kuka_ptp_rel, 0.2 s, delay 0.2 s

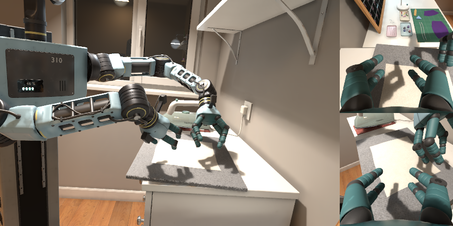R joints 59 -10 -53 62 81 -71 39, 456 238 955, -19 77 -61, 97 24 0, 53, tips 19 -35 131, 19 34 131, -19 34 131, -19 -34 131. L joints -54 102 41 96 -44 38 -146, 556 339 955, 53 -54 -65, -72 -70 0, 54, tips 19 35 131, 19 -35 131, -19 -35 131, -19 35 131. Torso joints 660. Camera 898 -252 1182, -65 73 -21, 73 68 9

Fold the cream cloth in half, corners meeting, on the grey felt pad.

R: PTP_REL {A1 -1.78, A2 -1.10, A3 -0.36, A4 -2.35, A5 -0.22, A6 1.87, A7 -2.80}
R: GRIP(53.8)
L: PTP_REL {A1 -4.26, A2 1.97, A3 0.86, A4 -1.00, A5 3.70, A6 -2.87, A7 -3.69}
L: GRIP(54.2)
